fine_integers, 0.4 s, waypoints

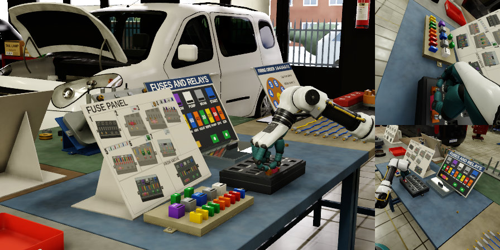R 573 -276 56, 0 0 -100, 94 35 0, 2, tips 15 35 106, 18 59 108, 7 44 70, -10 40 62, -21 39 56. Base. Camera 1090 1041 457, -21 -96 -19, -98 21 1
57300,-27624,5602,-17952,-25764,-80,162,1488,3491,10589,1843,5936,10807,662,4370,7020,-992,4022,6228,-2079,3903,5643,0,0,0

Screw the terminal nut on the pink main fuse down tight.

57162,-27699,5446,-23574,-20742,-2,0,1997,5196,9572,2236,4073,9612,666,4372,6604,-986,4016,5826,-2065,3904,5359,-6,1,2
